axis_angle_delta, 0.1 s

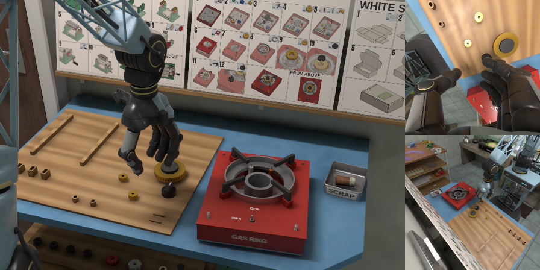R 609 35 147, 0 -1 -100, 93 -36 0, 43, tips 0 -37 176, 30 30 178, 0 30 178, -30 30 178. Camera -261 -446 857, 78 31 -55, 37 -93 0

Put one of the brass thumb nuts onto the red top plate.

position: 0.1 3.9 -1.1; rotation: 0.01 0.02 1.00 26.5; gripper: 2.5; thumb: 0.0 1.7 -0.5; index: 0.0 -1.1 -0.2; middle: 0.0 -1.1 -0.2; ring: 0.0 -1.1 -0.2
